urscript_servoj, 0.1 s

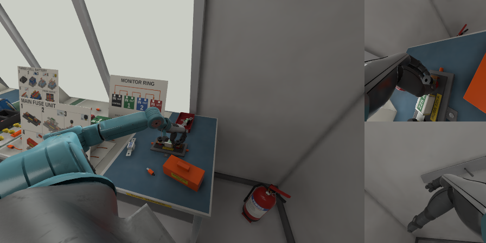R joints 59 61 -39 137 21 -97 140, 522 -306 358, 84 31 -44, 34 -94 -1, 96, tips 15 -12 123, 21 106 124, 4 106 125. L joints 1 64 -4 112 55 -55 14, 443 402 57, 0 0 -100, -99 17 0, 26, tips 19 -26 124, 22 -67 125, 4 -66 124. Torso joints 343. Base. Head 44 38. Camera 118 60 562, 57 55 -61, 69 -72 0
servoj([1.0324, 1.0671, -0.6759, 2.3998, 0.3689, -1.7016, 2.4506]) # right
rq_move(0) # right
set_thumb([0.015, -0.012, 0.123]) # right
set_index([0.021, 0.106, 0.124]) # right
set_middle([0.004, 0.106, 0.125]) # right
servoj([0.0222, 1.1252, -0.0759, 1.9471, 0.9529, -0.9645, 0.2439]) # left
rq_move(187) # left
set_thumb([0.019, -0.026, 0.124]) # left
set_index([0.022, -0.067, 0.125]) # left
set_middle([0.004, -0.066, 0.124]) # left
set_torso([0.343])
set_base([0.000, 0.000, 0.0000])
set_head([0.7669, 0.6621])

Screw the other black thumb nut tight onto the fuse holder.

servoj([1.0315, 1.0685, -0.6751, 2.4000, 0.3696, -1.7004, 2.4511]) # right
servoj([0.0215, 1.0827, -0.0641, 1.9944, 0.8105, -1.0451, 0.4313]) # left
rq_move(144) # left
set_thumb([0.015, -0.016, 0.124]) # left
set_index([0.022, -0.073, 0.126]) # left
set_middle([0.004, -0.074, 0.125]) # left
set_head([0.7659, 0.6620])
